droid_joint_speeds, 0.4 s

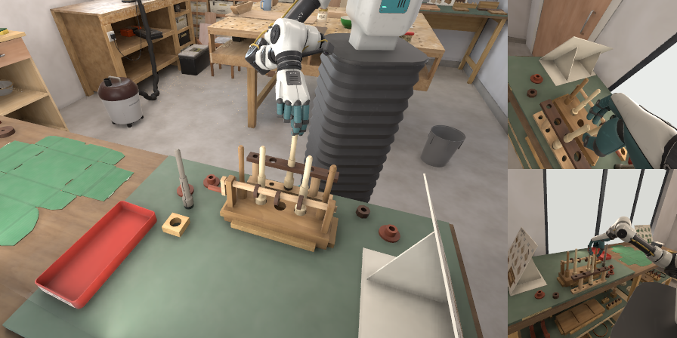R joints 0 42 128 35 -78 20, 438 -326 245, 8 1 -100, 99 11 9, 25, tips 15 28 124, 23 68 125, 6 67 125, -10 40 66, -21 39 59. Torso joints 447. Base. Camera 1037 -431 607, -76 0 -65, -1 100 1

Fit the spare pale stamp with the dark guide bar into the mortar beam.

[-0.01, -0.02, -0.01, -0.02, 0.01, -0.02, 0.68, 0.000, -0.008, 0.003, 0.001, 0.003, 0.000, 0.000, 0.006, 0.003, 0.000, 0.000, 0.000, 0.000, 0.000, 0.000, 0.000, 0.000, 0.000, 0.000]
